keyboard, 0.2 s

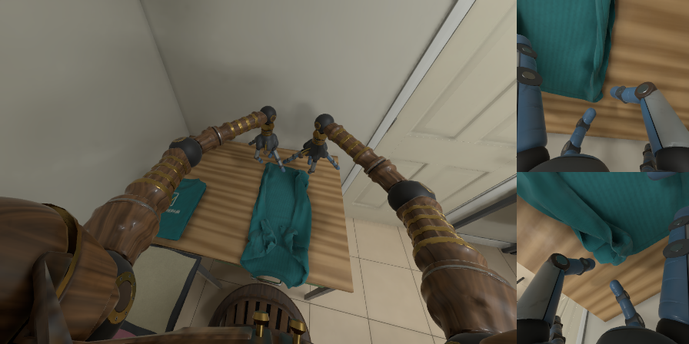R 289 718 655, 0 100 0, 17 0 99, 46, tips 0 -33 178, 143 0 160, 0 33 179, -146 0 158. L 42 720 727, -1 100 -1, -76 -1 -65, 46, tips 0 32 179, 144 0 160, 0 -33 179, -146 0 158. Base. Head 11 49. Camera 1596, 0 76 65, 100 0 0

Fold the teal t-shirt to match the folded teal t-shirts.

R> f2 e8 L> d1 f2 w1 q4 x1
